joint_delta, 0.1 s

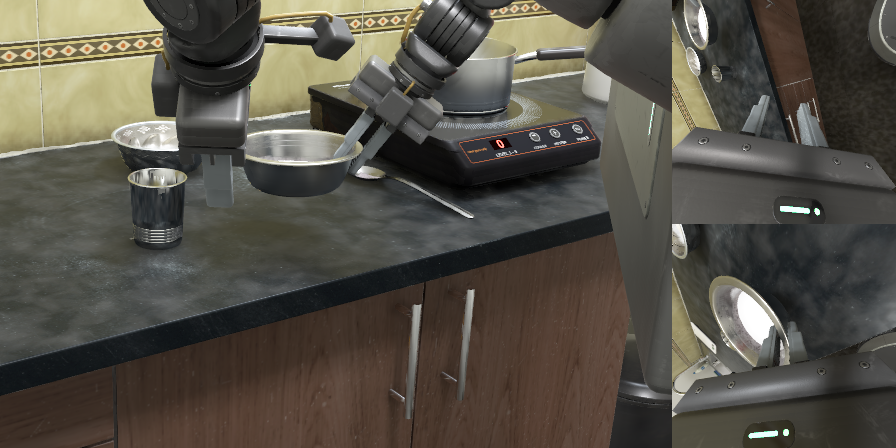R joints 85 101 -111 99 -30 2 -7, 388 -667 104, 55 4 -83, -83 -5 -55, 12. L joints 115 -6 -115 107 -29 -3 -145, 425 -165 247, 9 -55 -83, -14 82 -56, 40. Torso joints 788. Camera 217 661 531, 13 -92 -36, -99 -16 5

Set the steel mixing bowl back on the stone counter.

R486489473447550500536488 L500501500501500500500500
